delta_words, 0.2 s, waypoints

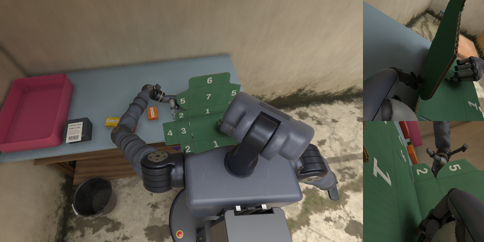R 194 960 553, -23 72 66, -88 -44 17, 0, tips 21 44 81, 17 48 125, 6 43 74, -10 40 66, -22 39 60. L -11 900 608, 51 45 -73, -79 -11 -61, 96, tips 15 12 123, 24 -107 124, 7 -106 126, -10 -40 66, -21 -39 59. Base. Camera 972, -2 85 52, 100 2 0

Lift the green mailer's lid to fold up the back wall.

R right 2 down 12 away 1 tipnear 1 tipright 1t500501501i501494498m500500500r500500500l500499500 L right 1 down 7 near 17 tipaway 8 cw 3 tipleft 3t500500500i500506503m500500500r500500500l500500500 B500500500
